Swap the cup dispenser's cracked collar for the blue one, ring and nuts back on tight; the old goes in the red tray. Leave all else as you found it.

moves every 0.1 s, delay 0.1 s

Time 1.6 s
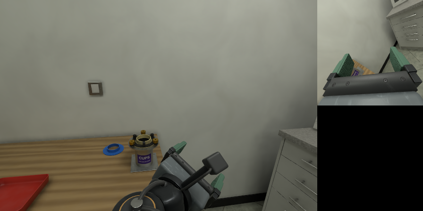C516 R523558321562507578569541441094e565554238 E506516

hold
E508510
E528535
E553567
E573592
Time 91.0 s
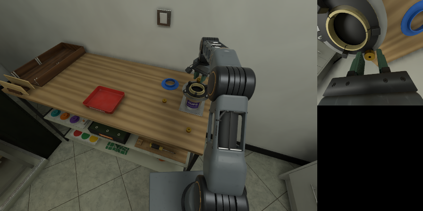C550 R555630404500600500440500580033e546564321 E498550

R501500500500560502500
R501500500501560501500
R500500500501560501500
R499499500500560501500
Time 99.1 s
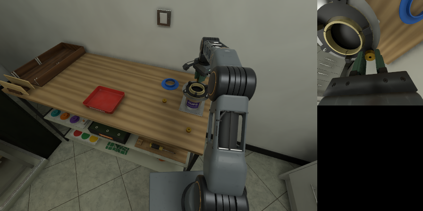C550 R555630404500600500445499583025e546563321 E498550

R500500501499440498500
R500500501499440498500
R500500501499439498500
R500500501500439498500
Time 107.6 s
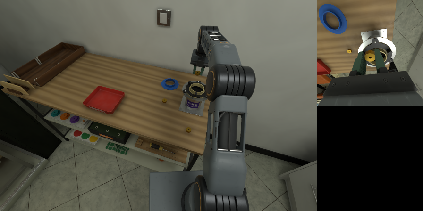C550 R548617404500600500596500472025e544562319 E498550

R448501501499490500500
R449507501499490500500
R452516501500491500500
R456524501501492500500
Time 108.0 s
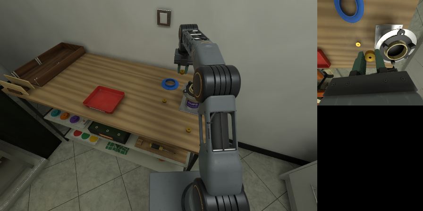C550 R527617404501600499599499486025e535562320 E498550

R461533501500493501500
R467540501500494501500
R472543501500495500500
R475545500500496500500
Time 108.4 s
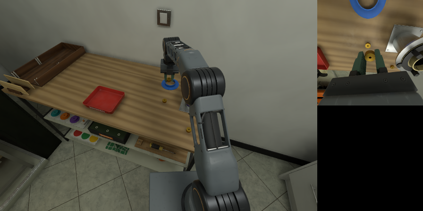C550 R511632404500600500600500496025e528566322 E498550

R476546500500496500500
R476546501501496500500
R477544501501496500500
R480540500500497501500
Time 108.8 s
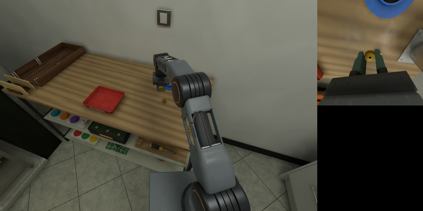C550 R500652404501600500600499502025e522573326 E498550

R488528500
R496516500
R500507500
R501504500
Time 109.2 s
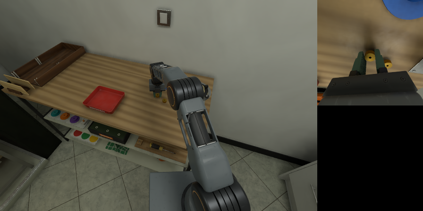C550 R496663404500600500600500504025e519580329 E498550

R500502500
R500501500
hold
hold
R500501500500499500515
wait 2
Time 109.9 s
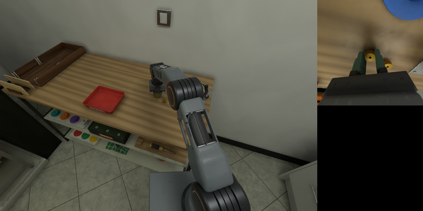C550 R496664404500600500600500504025e519581330 E498550

hold
hold
hold
R500495500
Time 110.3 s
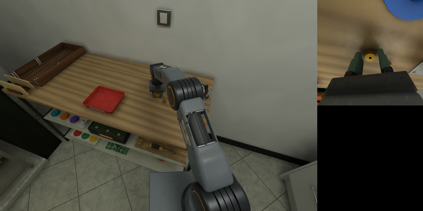C550 R496664404500600500600500504040e519581329 E498550

R501486500
R506473497503501500500
R514461492508503500500
R520453488512504500500
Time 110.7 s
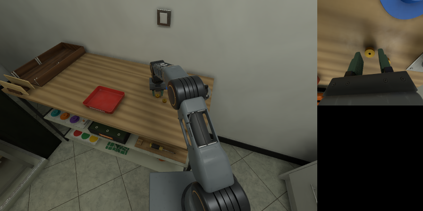C550 R497660404500600500600500504040e520576327 E498550

R523451487513504500500
R524452487514505500488
R526453486514505499500
R529456483514506499500
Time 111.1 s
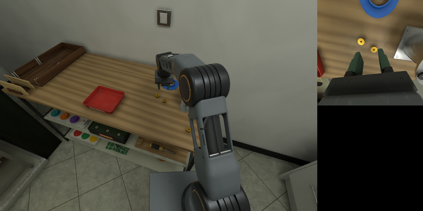C550 R506638399500598521600500497040e526556312 E498550

R533462480515507499500
R538470477515508498500
R543479474514509497500
R546488473514510497500
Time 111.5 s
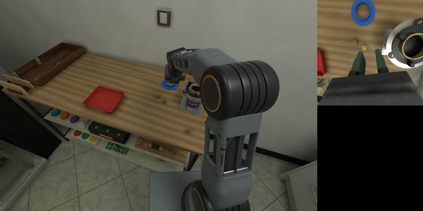C550 R520621391505591542599500487028e533543293 E498550

R547494473515511497500
R541499475513511497500
R533503480509509497500
R522504487505506498500
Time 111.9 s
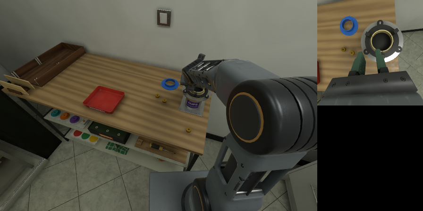C550 R538618381515581557597500474028e538537276 E498550

hold
R502501499
hold
hold
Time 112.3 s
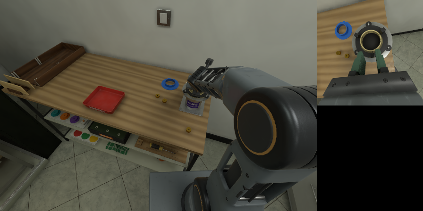C550 R545619376521576561595500467028e539537272 E498550

R502508504
R504518508500501500500
R504523508
R502522506
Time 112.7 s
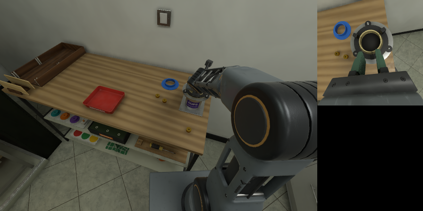C550 R546621377521576561594500467028e539538276 E498550

R501517502
R500512501
R500506500
hold
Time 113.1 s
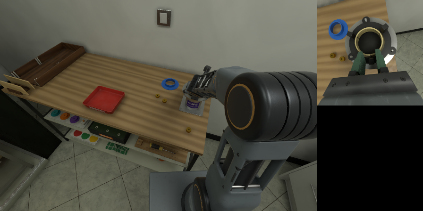C550 R547630379522576561594500466028e538539282 E498550

hold
R500500500500500500472
hold
hold
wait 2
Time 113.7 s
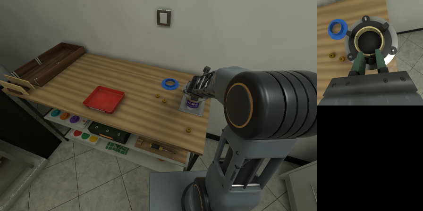C550 R547631379522576561594500466024e538539282 E498550

hold
hold
hold
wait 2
R500493500
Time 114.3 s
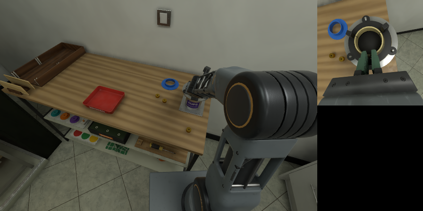C550 R547631379522576561594500466011e538539282 E498550

R500485499
R495476496
R489472492
R477473483500497499500
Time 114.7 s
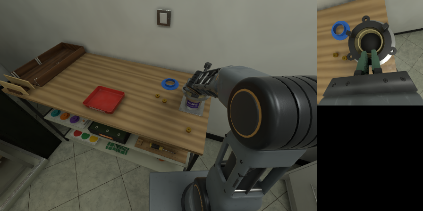C550 R545623378522576561594500466011e538538278 E498550

R466479475500495500500
R460487470500494500500
R458495469500493500500
R458505470500492500500
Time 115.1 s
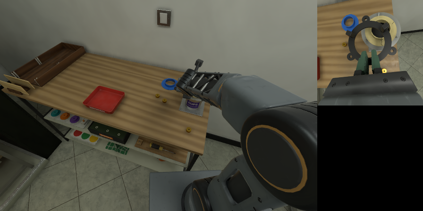C550 R531615367518576563596499473011e539536265 E498550

R459515471499492501500
R465528475499494501500
R472539480500496501500
R480547487
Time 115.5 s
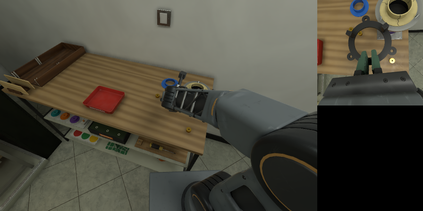C550 R515623356512576564598499482011e540536260 E498550

R487551491499500500500
R491553493
R492552494499501501500
R494550494500502501500
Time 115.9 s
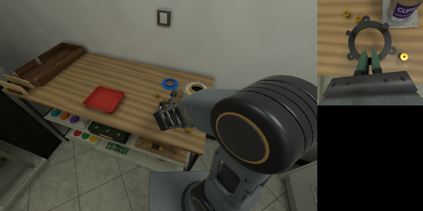C550 R510645352512576564599499483011e532538274 E498550

R495546495
R496532497500501500500
R498517499
R500508500
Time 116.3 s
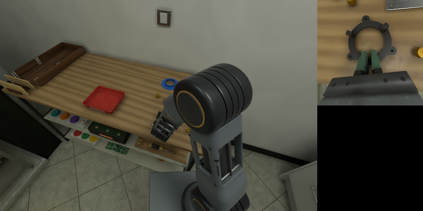C550 R508661350513576564598499481011e521544290 E498550

R501504500
hold
hold
R500500500500500500500
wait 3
R500500500500500500517
hold
hold
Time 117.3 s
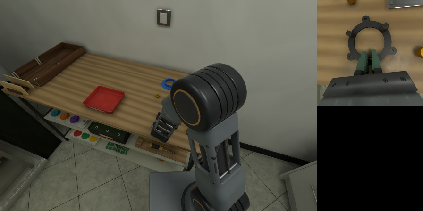C550 R508662350513576564598500481011e519545292 E498550

hold
hold
hold
R500497500
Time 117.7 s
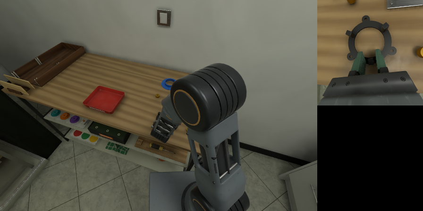C550 R508662350513576564598500481028e519545292 E498550

R501490500499500500500
R504480502499501500540
R510467509501502500540
R516458514502503500540
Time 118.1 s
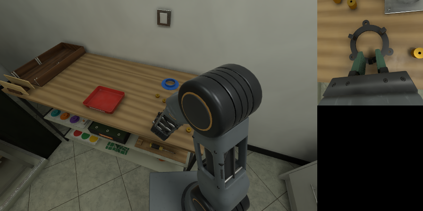C550 R509658351513576563598499480028e522543288 E498550

R520454517502504500540
R521453519502504500540
R522454521502504499537
R524457522502505499500
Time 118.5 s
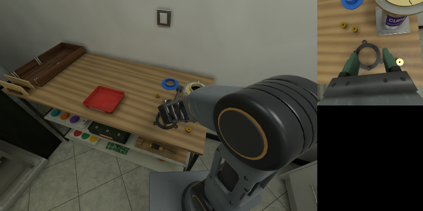C550 R517637359517574565597501475065e533538275 E498550

R528461525501506499500
R532468528501506499500
R536477532502507498500
R538485535502507498500
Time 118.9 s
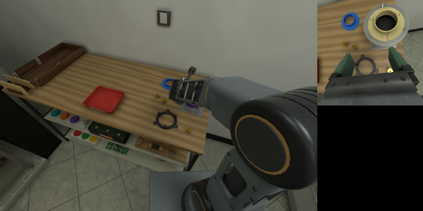C550 R528623368522574564595500468088e537537270 E498550

R539493536502507499500
R538499534502506499500
R532503529502505499500
R523504521501503499500
